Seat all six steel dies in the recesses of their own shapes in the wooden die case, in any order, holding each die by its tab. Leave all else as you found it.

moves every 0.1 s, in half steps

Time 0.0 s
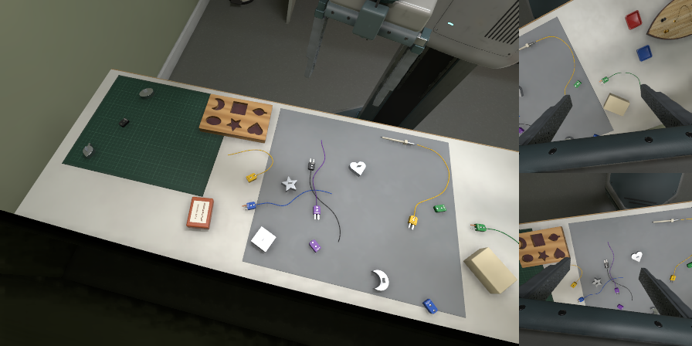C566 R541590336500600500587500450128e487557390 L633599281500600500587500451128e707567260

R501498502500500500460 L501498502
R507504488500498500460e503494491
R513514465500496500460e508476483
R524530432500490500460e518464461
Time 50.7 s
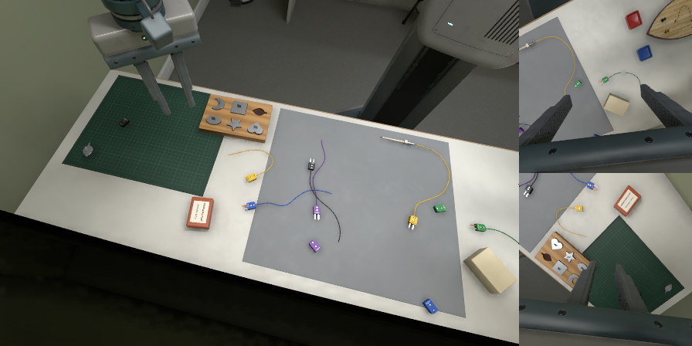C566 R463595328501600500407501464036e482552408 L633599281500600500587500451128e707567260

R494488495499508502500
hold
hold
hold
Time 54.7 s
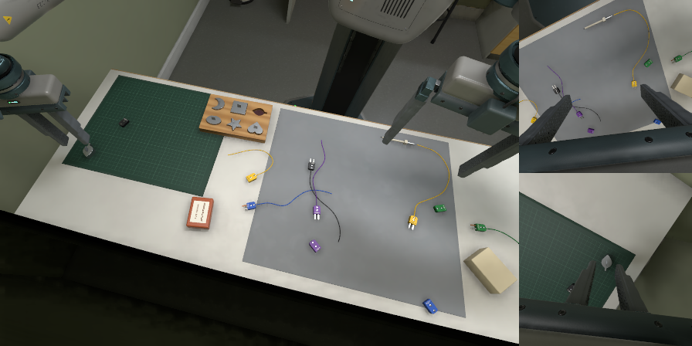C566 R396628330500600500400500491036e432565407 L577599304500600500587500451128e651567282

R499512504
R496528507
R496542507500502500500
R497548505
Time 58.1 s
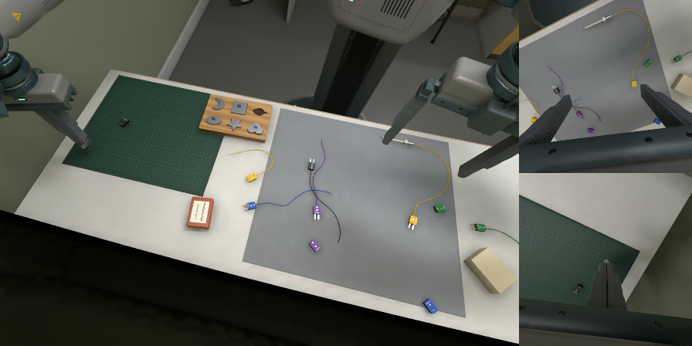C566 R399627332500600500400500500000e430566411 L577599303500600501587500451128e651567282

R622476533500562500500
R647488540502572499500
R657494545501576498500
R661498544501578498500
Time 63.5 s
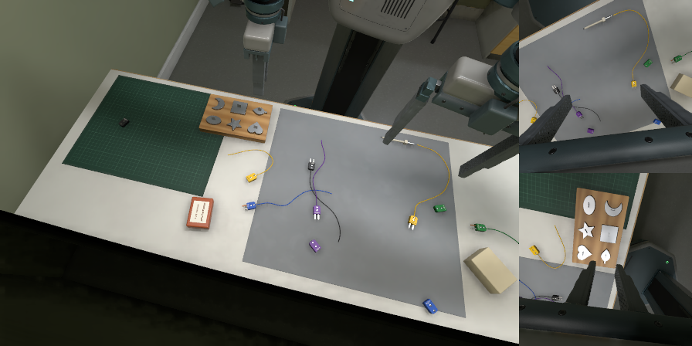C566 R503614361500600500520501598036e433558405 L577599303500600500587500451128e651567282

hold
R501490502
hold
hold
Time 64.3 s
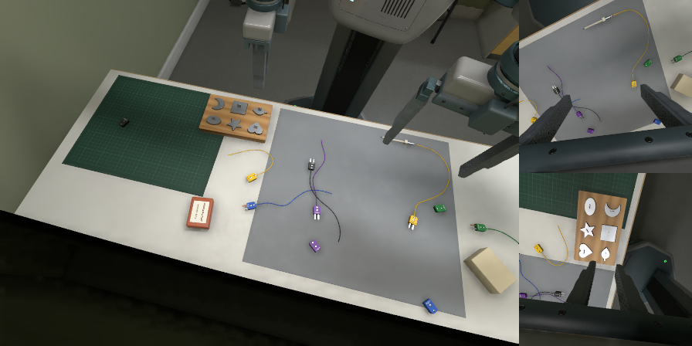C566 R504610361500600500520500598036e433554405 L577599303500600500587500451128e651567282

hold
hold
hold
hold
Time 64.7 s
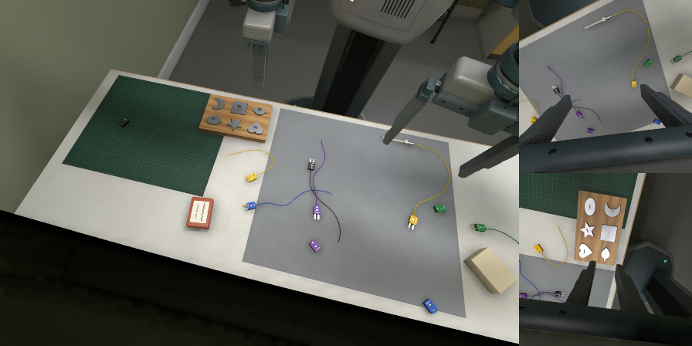C566 R504610361500600500520500598036e433554405 L577599303500600500587500451128e651567282

done
